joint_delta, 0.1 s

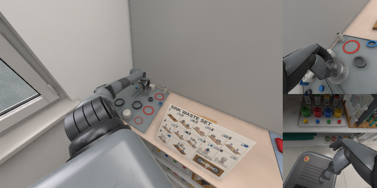R joints -15 13 -32 54 -149 17 -162, 190 -66 587, -37 37 -85, 90 -9 -43, 96, tips 17 -13 122, 29 106 123, 6 107 125, -18 107 121. L joints 12 58 -6 64 71 -46 -19, 554 621 941, 1 0 -100, -100 -3 -1, 30, tips 16 -23 123, 26 -70 125, 6 -70 124, -14 -42 56. Torso joints 814. Base. Head 54 46. Camera 98 65 1570, 41 56 -72, 81 -59 0

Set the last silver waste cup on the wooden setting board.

Rt500500500i500500500m500500500r500500500 L520495490501503486483485t506457481i498524492m500523491r500500501 B500500500 E499500
